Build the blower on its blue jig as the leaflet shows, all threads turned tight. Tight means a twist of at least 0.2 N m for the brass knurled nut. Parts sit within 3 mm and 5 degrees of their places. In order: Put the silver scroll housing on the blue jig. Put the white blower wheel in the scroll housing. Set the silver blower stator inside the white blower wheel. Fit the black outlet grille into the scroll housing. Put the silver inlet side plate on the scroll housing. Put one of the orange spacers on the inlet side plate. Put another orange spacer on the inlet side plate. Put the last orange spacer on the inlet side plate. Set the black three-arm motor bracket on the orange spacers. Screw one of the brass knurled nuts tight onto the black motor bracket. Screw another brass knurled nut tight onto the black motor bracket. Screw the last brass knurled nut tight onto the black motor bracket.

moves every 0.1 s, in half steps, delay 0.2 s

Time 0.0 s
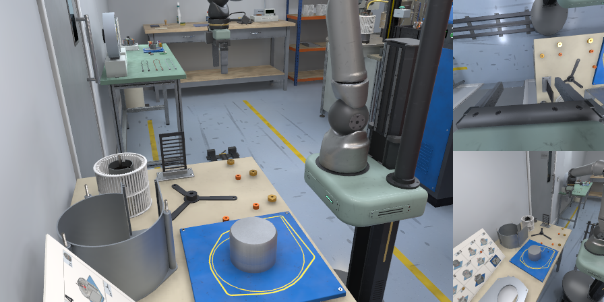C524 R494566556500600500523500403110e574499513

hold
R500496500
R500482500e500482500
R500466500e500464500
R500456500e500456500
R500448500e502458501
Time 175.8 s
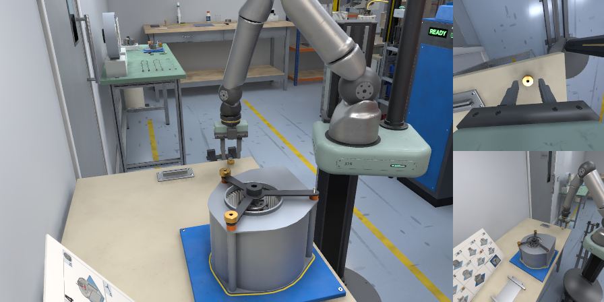C524 R502641537500600500600500509042e533499518

R501512498
hold
R500500500
R500500500500500500460
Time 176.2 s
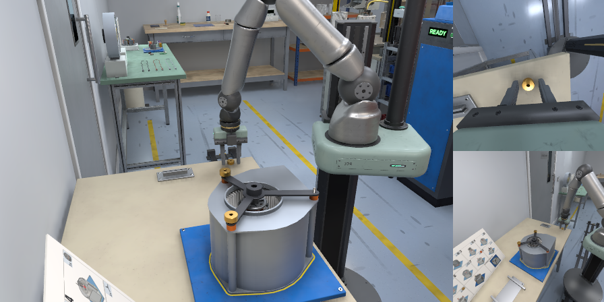C524 R502644537501600500600499509042e531501519

R500500500500500500460
R500500500500500500472
hold
hold
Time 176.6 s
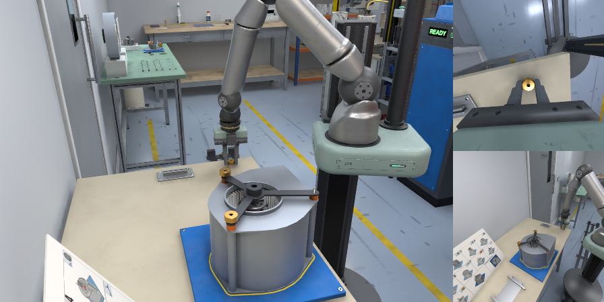C524 R502644537501600500600500509025e531501520

hold
R502476494500496500500e516484482
R507452483500490500500e535466466
R518444453500478500500
R525446428501462498500
R530446411501452498500
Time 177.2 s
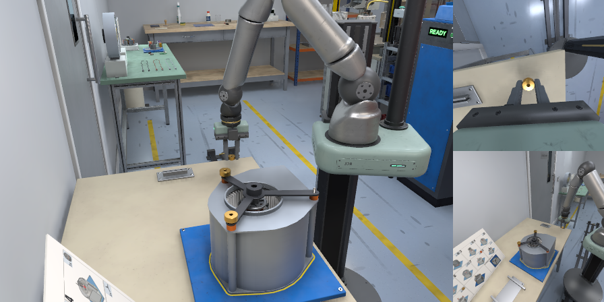C524 R504635532500600500598500519025e537495514

R532448403498450499500
R533448399498448499500
R533448399500446500500
R533448399500446500500
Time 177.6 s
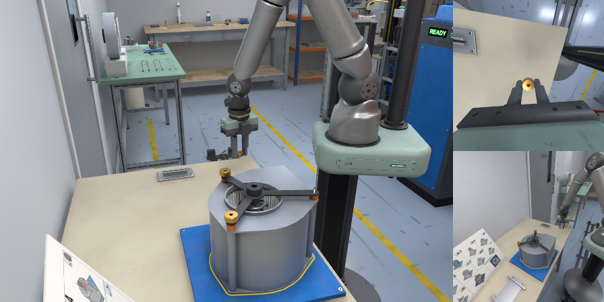C524 R511623511501600500584500554025e553485504

R533446399498448499500
R533446399498448499500
R535448400500446500500
R533448401500446500500
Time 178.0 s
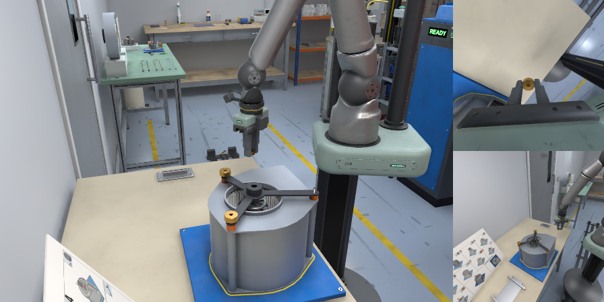C524 R519611488500600500555500584025e569479501

R533448399498448499500
R534454397499446498500
R534458395500444500500
R535462393500444500500
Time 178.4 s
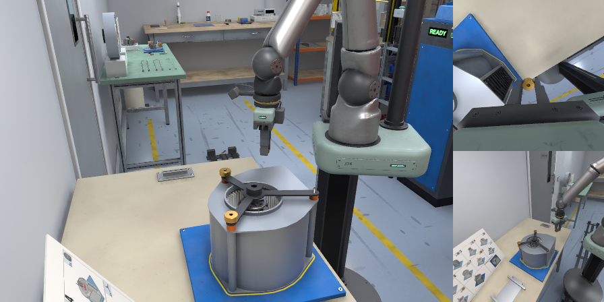C524 R526600466500600500515499599025e579477501

R537466394500444500500
R535470392498444499500
R535472392498444499500
R535472393500444500500
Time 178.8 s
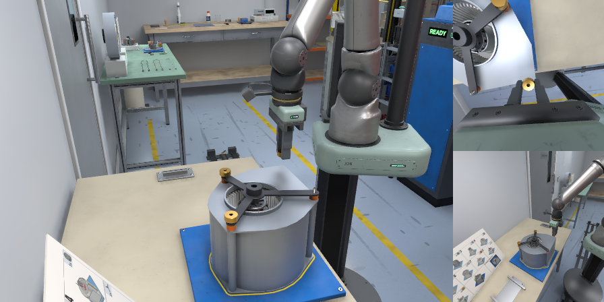C524 R534592442500600501472499596025e580477496

R533474399500446500500
R529478415501456498500
R521484433499466498500
R512498460498478499500
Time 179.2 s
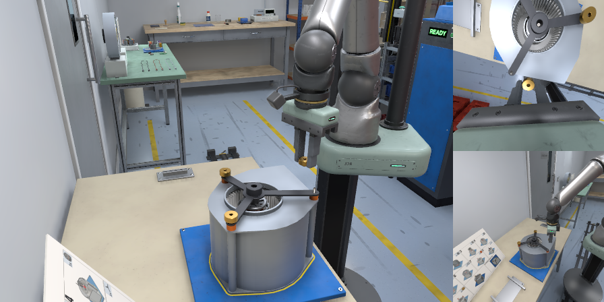C524 R542586420500600501436499577025e577480488

R508508479499488502500
R504508493500496500500
hold
hold
